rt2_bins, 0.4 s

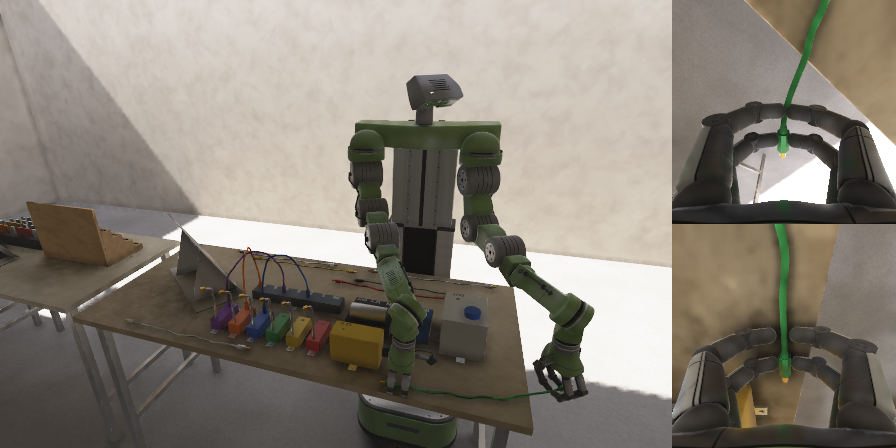R 629 26 -2, 0 -6 -100, 100 6 0, 12, tips 18 -15 130, 18 13 130, -18 15 131, -18 -14 131. L 554 429 23, -4 5 -100, -81 -59 0, 0, tips 18 9 130, 18 -7 130, -18 -13 130, -18 12 129. Base. Camera 1449 133 827, -88 -29 -38, -30 95 -3

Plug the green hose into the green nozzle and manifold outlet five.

0 128 128 128 128 128 128 251 128 132 128 128 124 128 128 130 128 128 126 127 128 128 128 128 128 128 255 128 128 128 128 128 128 128 128 128 128 128 128 128 128 128
